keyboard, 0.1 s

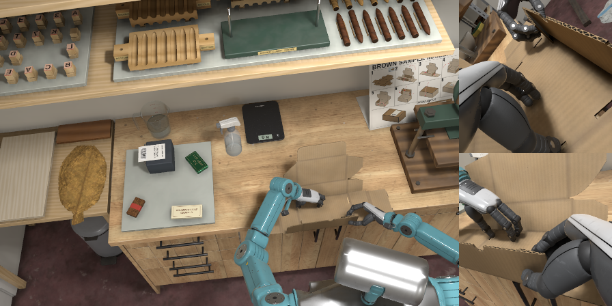R 331 1636 703, -80 57 -16, -19 0 98, 8, tips 16 38 121, 20 60 123, 4 62 123. L 183 1660 782, 3 99 10, -100 4 -8, 60, tips 14 -9 124, 22 -85 125, 4 -84 125. Base. Camera 1676, -7 84 53, 100 8 0

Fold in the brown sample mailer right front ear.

R> s1 x8 index 0 -1 0 middle 0 -1 0 L> z2
